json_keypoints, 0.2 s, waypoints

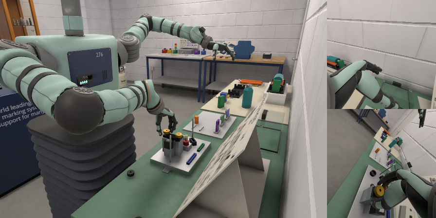R 316 111 106, 0 -1 -100, 37 93 -1, 35, tips 12 15 104, 20 63 106, 6 63 105. L 408 512 341, 49 -59 -64, -77 -64 0, 81, tips 13 9 104, 18 -86 105, 4 -88 105. Base. Camera 682 -500 469, -49 80 -36, 86 52 -2
{"right": {"points": [316.3, 112.8, 226.1, 305.9, 85.4, 106.5, 326.1, 136.9, 105.7], "thumb": [12.4, 15.0, 104.4], "index": [20.2, 62.8, 105.5], "middle": [5.7, 62.9, 105.3]}, "left": {"points": [349.0, 582.9, 417.6, 369.3, 480.0, 340.6, 446.7, 544.2, 340.8], "thumb": [13.0, 8.6, 103.5], "index": [17.9, -85.9, 105.3], "middle": [3.6, -87.7, 105.2]}, "base": [0.0, 0.0, 0.000]}

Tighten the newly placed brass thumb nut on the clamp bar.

{"right": {"points": [319.0, 112.7, 227.4, 320.2, 83.8, 107.6, 316.5, 139.9, 107.2], "thumb": [12.0, 14.9, 104.4], "index": [20.3, 63.1, 105.2], "middle": [5.7, 63.0, 105.3]}, "left": {"points": [349.4, 583.3, 417.8, 368.9, 480.6, 340.3, 446.7, 544.4, 340.7], "thumb": [13.0, 9.6, 104.0], "index": [17.9, -87.5, 105.4], "middle": [3.7, -86.3, 105.1]}, "base": [0.2, -0.1, 0.000]}
